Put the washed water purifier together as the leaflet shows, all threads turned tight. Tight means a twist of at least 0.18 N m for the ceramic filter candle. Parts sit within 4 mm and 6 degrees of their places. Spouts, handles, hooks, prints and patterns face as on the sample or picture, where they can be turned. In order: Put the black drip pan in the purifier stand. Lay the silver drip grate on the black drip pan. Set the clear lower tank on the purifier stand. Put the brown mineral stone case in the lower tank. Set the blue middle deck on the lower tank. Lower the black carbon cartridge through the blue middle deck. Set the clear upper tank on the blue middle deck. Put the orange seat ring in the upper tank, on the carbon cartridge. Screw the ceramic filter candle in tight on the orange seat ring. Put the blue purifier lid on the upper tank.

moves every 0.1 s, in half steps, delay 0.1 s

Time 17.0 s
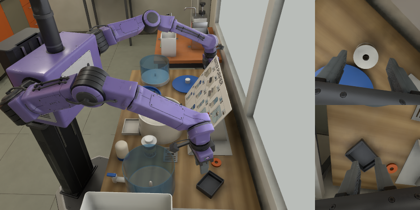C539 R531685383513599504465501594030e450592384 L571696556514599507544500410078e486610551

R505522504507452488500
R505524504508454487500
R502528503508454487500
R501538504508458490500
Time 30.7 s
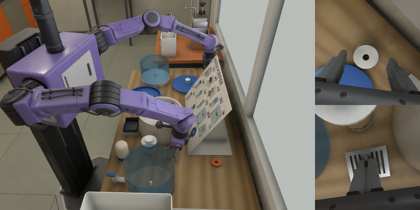C539 R504709421474597502509500600005e455607393 L571696556514599507544500410078e486610551

R497434499500480500500
R496416501500470500500
R494414499500460500500
R496420501500454500500
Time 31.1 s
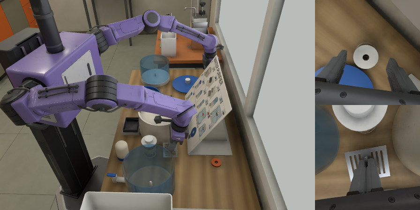C539 R504698421475597499498500600005e454601391 L571696556514599507544500410078e486610551

R493430500500450500500
R491436501498450501500
R488438503498450501500
R484438505501450502500
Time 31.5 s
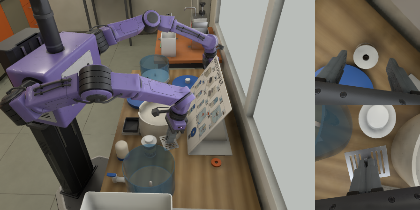C539 R502687421476597492470500595005e451593391 L571696556514599507544500410078e486610551

R479442509501450502500e482464490
R475446509501450502500e480464487
R468452514500450500500e481464489
R462458518500450500500e480462492
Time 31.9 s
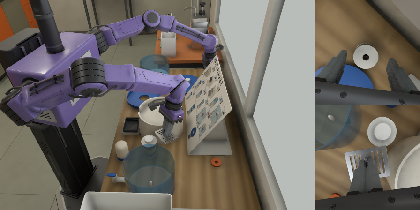C539 R499677422479597486444500583005e448586390 L571696556514599507544500410078e486610551

R455470522498450501500e480466494
R451482527498450501500e482472495
R450490530500448500500
R450494533500448500500
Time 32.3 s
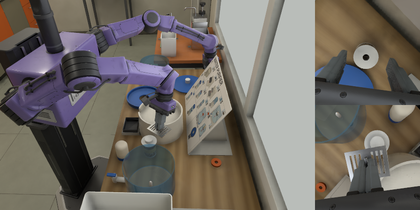C539 R491672427485597479420500560005e444579388 L571696556514599507544500410078e486610551

R451496535500450500500
R452494536500450500500
R454492540500450500500
R455488541501450502500
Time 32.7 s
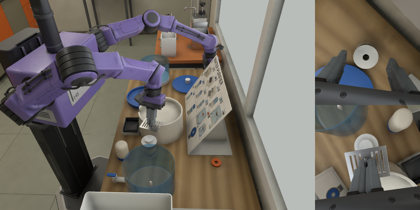C539 R484672432491597476407501537005e443577389 L571696556514599507544500410078e486610551

R457484540499450503500e494492502
R458482537498450501500
R458480537500450500500
R456480539500450500500
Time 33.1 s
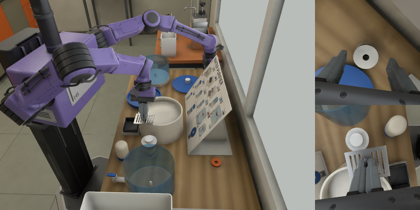C539 R476669438498596474400500509005e441575389 L571696556514599507544500410078e486610551

R456478539501450502500
R457478540501450502500
R460476541500450500500e496494501
R461476542500450500500
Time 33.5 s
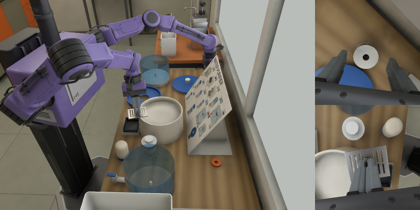C539 R469666445505597474402500480005e440572390 L571696556514599507544500410078e486610551

R462478544500450500500
R463480546500448500500
R467488548500448500500
R468498550500450500500
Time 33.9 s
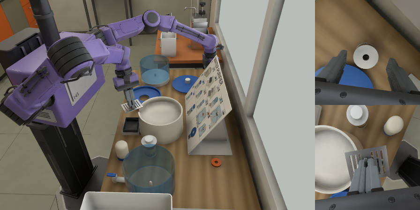C539 R463662452513596477412500452005e439572391 L571696556514599507544500410078e486610551

R473516549500450500500e520522520
R476532544500450500500e528532517
R483546535500450500500
R489554527501450502500
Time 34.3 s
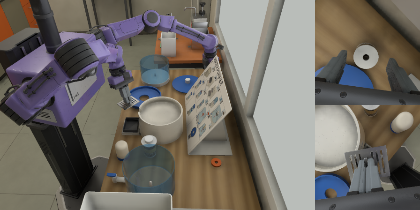C539 R458665460519596481430500429005e442574394 L571696556514599507544500410078e486610551

R492558520501450502500
R494560516500448500500
R494562513500448500500e528552496
R495562511500448500500e528558491
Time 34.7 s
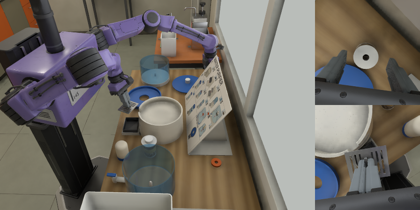C539 R457674464523597487453499412005e447581396 L571696556514599507544500410078e486610551

R497566509502452499500
R497574507502454499500
R499580506502460499500
R498582504500466500500e521560503
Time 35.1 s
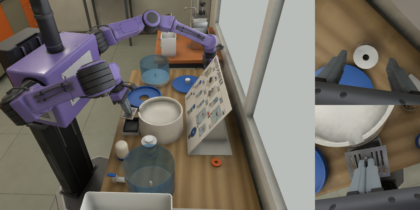C539 R457688465526597495482500402005e452593395 L571696556514599507544500410078e486610551

R499566503500476500500
R498540501500486500500
hold
hold
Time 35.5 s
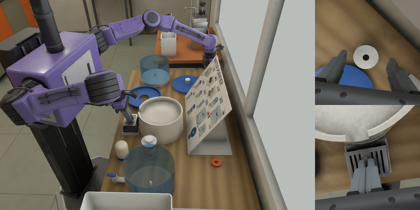C539 R457696466526597498493500400005e454599396 L571696556514599507544500410078e486610551

hold
R500500500
R500502500
R503516501
R504530499
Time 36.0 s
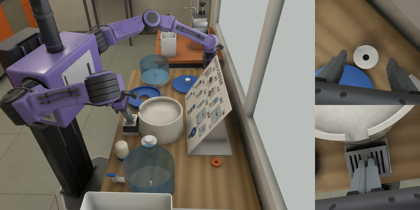C539 R456696466526597498493500400005e454600396 L571696556514599507544500410078e486610551

R504536499
R502534499
R500522500
hold
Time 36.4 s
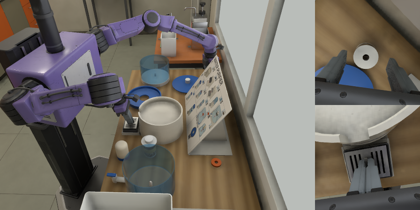C539 R457702466526597498493500400005e455603398 L571696556514599507544500410078e486610551

hold
hold
R499502498500500500527
hold
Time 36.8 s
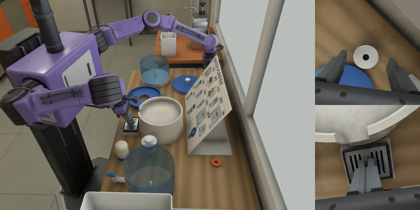C539 R457703466526597498493500400005e455603398 L571696556514599507544500410078e486610551

hold
R499502503
R501498502
R501478502e497492492
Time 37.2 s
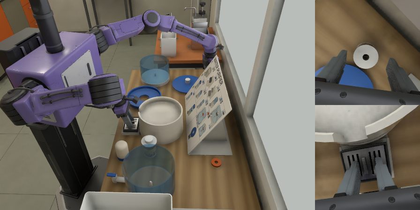C539 R457703465526597498493500400032e455603398 L571696556514599507544500410078e486610551

R501456497e493478483
R500438481501508502500e488464467
R500432460501516504500e482450447
R499432426502528506500e473448422
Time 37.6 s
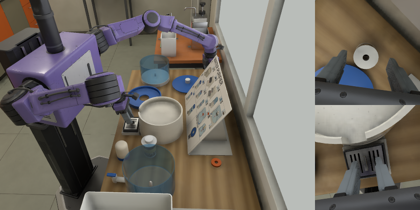C539 R457696464526597498491500400032e454600395 L571696556514599507544500410078e486610551

R502432401501536509500e461446401
R503438381502544511500e449450383
R504444371503546512500e436456377
R505452365503548512500e425466375
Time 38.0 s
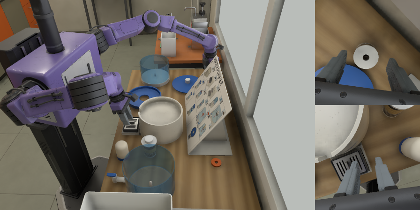C539 R458685448520598494471500404032e449592380 L571696556514599507544500410078e486610551

R506458364503548512500e415478374
R508460366505548511500e405486381
R508458366505548511500e395492387
R506454367507548510500e386498396
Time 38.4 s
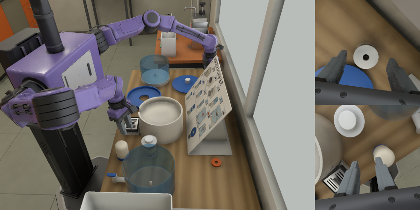C539 R459678426512599493447501415032e435587359 L571696556514599507544500410078e486610551

R506454367507548510500e381506406
R505458365507548510500e378514417
R506464364507548510500e382524429
R505470362507548507500e383534438
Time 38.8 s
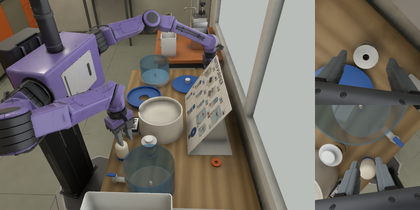C539 R460670404505600495426501433032e416588342 L571696556514599507544500410078e486610551

R505478362507546507500e393540451
R505490370506536506500e410546461
R504502382503526505500
R503514414
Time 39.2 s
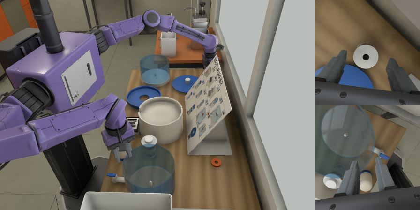C539 R461667382501600500412501453032e397594333 L571696556514599507544500410078e486610551

R503522446
R501520476
R501512490
hold
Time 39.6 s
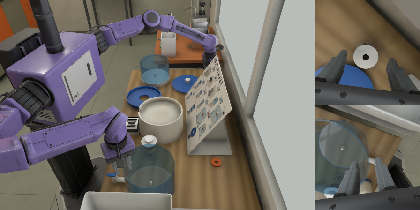C539 R462669374500600500410500456032e391599330 L571696556514599507544500410078e486610551

hold
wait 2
R500526500
R500552500
R499578498
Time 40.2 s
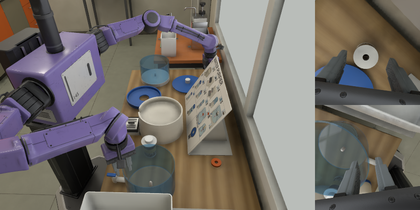C539 R462672373500600500410500456032e392600330 L571696556514599507544500410078e486610551

R499588498
R499586498
R500576500
R500550500
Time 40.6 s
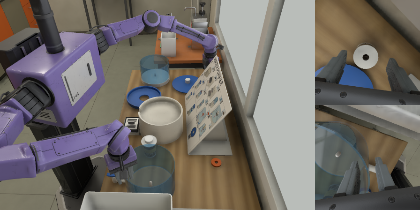C539 R462684373500600500410499456032e395602330 L571696556514599507544500410078e486610551

hold
hold
hold
hold
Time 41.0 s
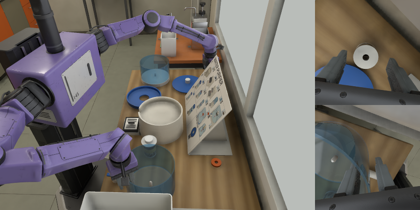C539 R462690373500600500410500456032e397604330 L571696556514599507544500410078e486610551

hold
R500500500500500500468
hold
hold
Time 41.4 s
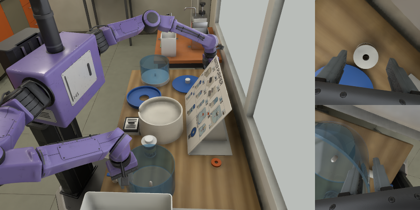C539 R462690373500600500410500456009e397604330 L571696556514599507544500410078e486610551

hold
R500486500
R500462500e487496499
R502428503e481484500
R504400509e474478500
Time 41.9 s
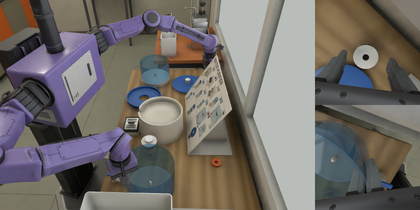C539 R462689373499600499410499456007e397603330 L571696556514599507544500410078e486610551

R505378518
R507370529
R512372544502498496500
R517384563502496496500
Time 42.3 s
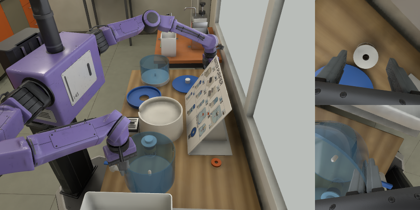C539 R462671375499600499410499456007e394598331 L571696556514599507544500410078e486610551

R522402584501494497500
R525424603501494497500e563436545
R525446618501494497500
R524464628503494498500
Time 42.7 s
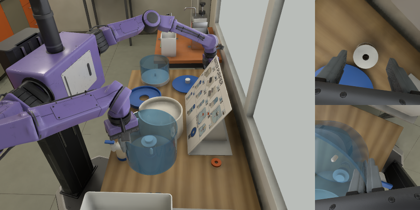C539 R465654387499600499411499454007e400586337 L571696556514599507544500410078e486610551

R525476632503494498500
R522486636503494498500e585458575
R521490637501494497500e584464581
R516492638
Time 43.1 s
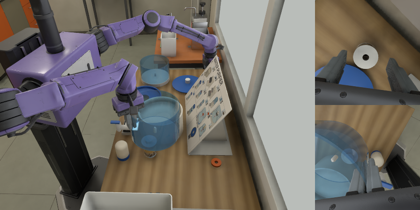C539 R469650408499600499413499451007e414577348 L571696556514599507544500410078e486610551

R516494638502494496500
R518496637
R517502632e566492598
R518512625
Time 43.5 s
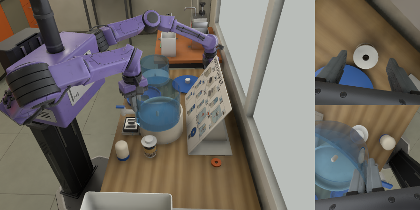C539 R472649434500600499415499448007e430572368 L571696556514599507544500410078e486610551

R512522602
R509528568
R505524537
hold
